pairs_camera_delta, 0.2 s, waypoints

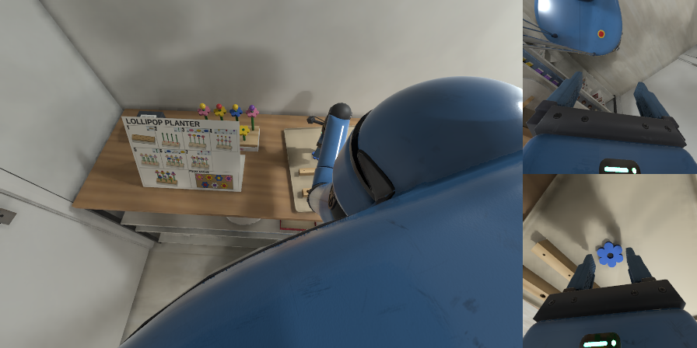R 259 -110 921, -8 46 88, 42 -79 45, 56. L -237 462 600, 0 50 87, -82 50 -29, 94. Base. Camera 794, 0 -50 -87

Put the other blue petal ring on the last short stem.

R: position x=-1 y=+3 z=+7 rotation rx=+0.0 ry=+0.2 rz=+0.4 grip=+6 | L: position x=+0 y=+0 z=+0 | base forward=+0 left=+0 turn_left=+0.0
